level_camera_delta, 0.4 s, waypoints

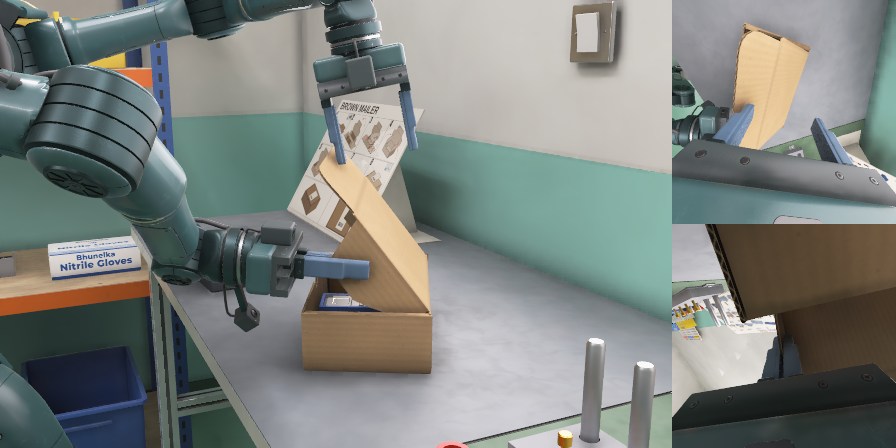R 23 232 789, 99 8 -8, 9 -3 100, 2. L 49 108 908, 19 98 -1, 98 -19 -6, 80. Base. Camera 358, 0 22 97, 100 1 0

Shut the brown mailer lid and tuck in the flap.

R500500499501500500498 L488540500501500519504 B500500500
